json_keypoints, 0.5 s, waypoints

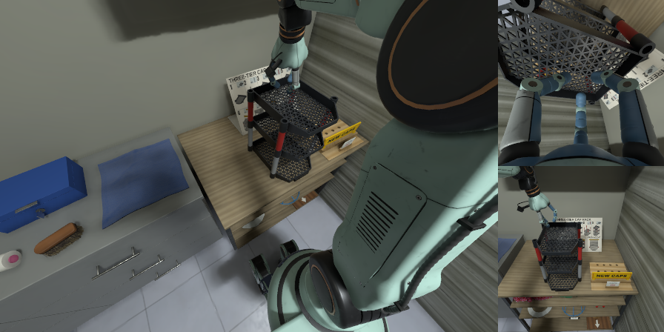R 482 -133 399, 20 -22 -96, 98 1 20, 36, tips 0 -26 147, 23 13 147, -22 13 146. Base. Camera 41 183 691, 53 -22 -82, -39 -92 0
{"arm": {"points": [458.1, -107.1, 513.3, 454.8, -133.1, 392.9, 509.4, -132.8, 404.2], "thumb": [0.0, -25.8, 146.9], "index": [22.6, 12.8, 146.8], "middle": [-22.3, 13.1, 146.4]}, "base": [0.0, 0.0, 0.000]}

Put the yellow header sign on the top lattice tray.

{"arm": {"points": [442.5, -310.1, 491.7, 449.9, -339.1, 372.2, 499.2, -314.6, 382.5], "index": [22.9, 13.3, 146.7], "middle": [-22.4, 13.2, 146.4]}}
